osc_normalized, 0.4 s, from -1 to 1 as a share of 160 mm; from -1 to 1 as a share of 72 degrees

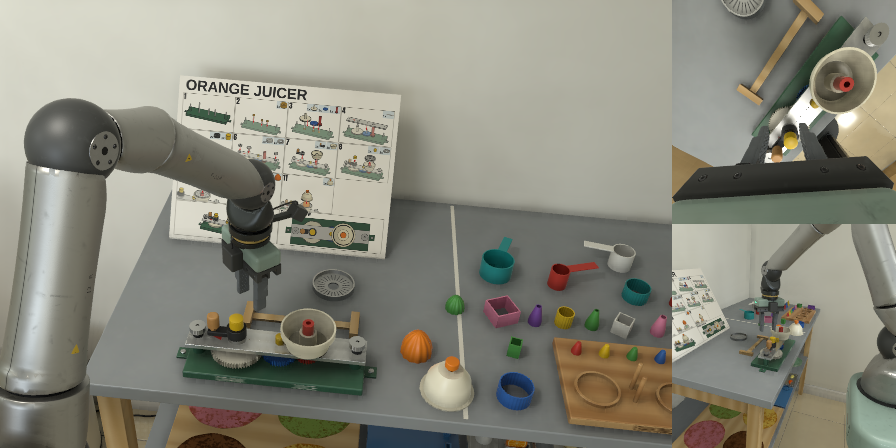R 480 -169 130, 0 0 -100, -74 -67 0, 43. Base. Camera -473 -351 990, 81 4 -59, 9 -99 5

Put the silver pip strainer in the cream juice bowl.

[0.534, -0.369, -0.041, -0.002, -0.004, 0.083, 0.23, 0.000, 0.000, 0.000]
